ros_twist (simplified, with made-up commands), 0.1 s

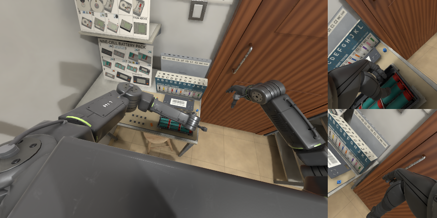R 527 -264 214, 0 0 -100, 99 14 0, 81, tips 13 -10 103, 18 89 104, 3 89 105, -11 90 102, -24 88 86. L 412 -77 50, -12 4 -99, -99 5 12, 22, tips 13 -22 104, 20 -57 105, 5 -57 105, -8 -34 54, -18 -32 49. Base. Head 12 60. Camera 119 12 695, 49 11 -87, 21 -98 0

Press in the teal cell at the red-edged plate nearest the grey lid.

right_twist: {linear: {x: 0.000, y: 0.000, z: 0.000}, angular: {x: 0.00, y: 0.00, z: 0.00}}
right_gripper: {position: 0.081}
right_thumb: {thumb_x: 0.000, thumb_y: 0.000, thumb_z: 0.000}
right_index: {index_x: 0.000, index_y: 0.000, index_z: 0.000}
right_middle: {middle_x: 0.000, middle_y: 0.000, middle_z: 0.000}
right_ring: {ring_x: 0.000, ring_y: 0.000, ring_z: 0.000}
right_little: {little_x: 0.000, little_y: 0.000, little_z: 0.000}
left_twist: {linear: {x: -0.041, y: -0.001, z: -0.008}, angular: {x: -0.09, y: 0.03, z: 0.06}}
left_gripper: {position: 0.022}
left_thumb: {thumb_x: 0.000, thumb_y: 0.000, thumb_z: 0.000}
left_index: {index_x: 0.000, index_y: 0.000, index_z: 0.000}
left_middle: {middle_x: 0.000, middle_y: 0.000, middle_z: 0.000}
left_ring: {ring_x: 0.000, ring_y: 0.000, ring_z: 0.011}
left_little: {little_x: -0.002, little_y: 0.000, little_z: 0.011}
cmd_vel: {linear: {x: 0.000, y: 0.000}, angular: {z: 0.00}}
head: {pan: 0.00, tilt: 0.00}
